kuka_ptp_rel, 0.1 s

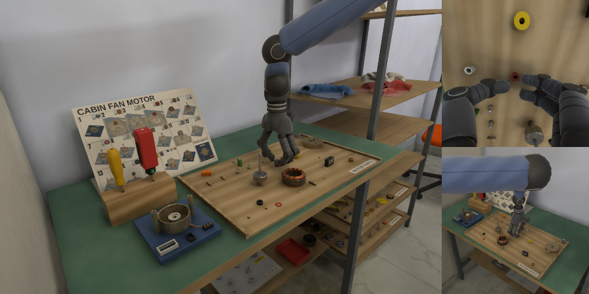R joints 89 41 -120 90 -60 -1 -44, 785 -333 30, -1 0 -100, -100 -3 1, 16, tips 0 -20 159, 15 18 160, -15 18 160. Torso joints 892. Base. Camera 193 267 445, 78 -50 -39, -56 -82 -7

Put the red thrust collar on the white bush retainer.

PTP_REL {A1 -0.32, A2 -0.13, A3 -0.01, A4 -0.30, A5 0.23, A6 -0.09, A7 -0.13}
GRIP(16.4)
